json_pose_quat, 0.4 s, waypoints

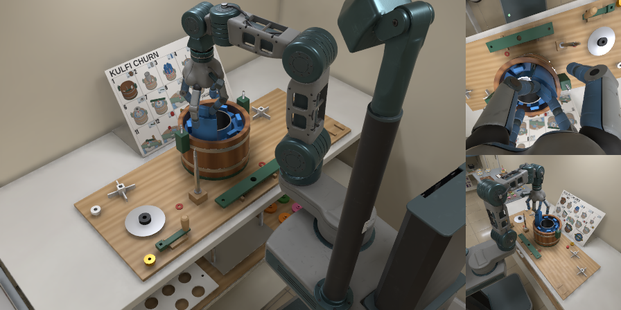R 508 122 262, 0 0 -100, 81 59 0, 26, tips 0 -21 157, 70 0 158, 0 24 157, -71 0 157. Base. Camera -372 686 1039, 59 -44 -68, -60 -80 0
{"arm": {"position": [0.508, 0.122, 0.262], "rotation": [0.000, 0.452, 0.892, -0.001], "gripper": 0.026, "thumb": [0.000, -0.021, 0.157], "index": [0.070, 0.000, 0.158], "middle": [0.000, 0.024, 0.157], "ring": [-0.071, 0.000, 0.157]}, "base": [0.000, 0.000, 0.000]}

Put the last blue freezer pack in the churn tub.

{"arm": {"position": [0.507, 0.123, 0.187], "rotation": [0.001, 0.452, 0.892, 0.000], "gripper": 0.011, "thumb": [0.000, -0.005, 0.150], "index": [0.069, 0.000, 0.158], "middle": [0.000, -0.003, 0.142], "ring": [-0.070, 0.000, 0.158]}}
